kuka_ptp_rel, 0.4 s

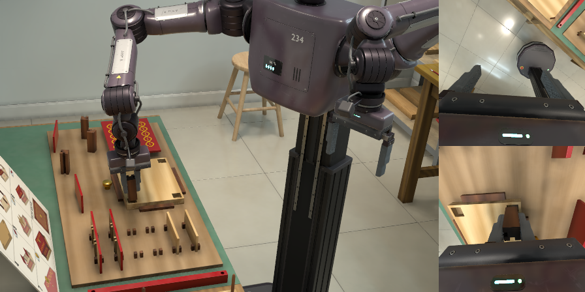R joints 77 52 -103 96 -74 -7 -105, 418 -269 78, -13 -3 -99, 85 -51 -9, 23. L joints 7 136 5 122 -72 44 129, 360 363 425, 0 0 -100, 0 -100 0, 110. Torso joints 840. Base. Camera 1466 938 1103, -66 -57 -48, -67 74 6

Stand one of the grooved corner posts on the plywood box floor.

R: PTP_REL {A1 -0.34, A2 -0.02, A3 -0.08, A4 -0.19, A5 0.36, A6 -0.20, A7 -0.18}
R: GRIP(0.1)
L: PTP_REL {A1 0.13, A2 -0.02, A3 -0.02, A4 0.09, A5 -0.04, A6 0.01, A7 0.02}
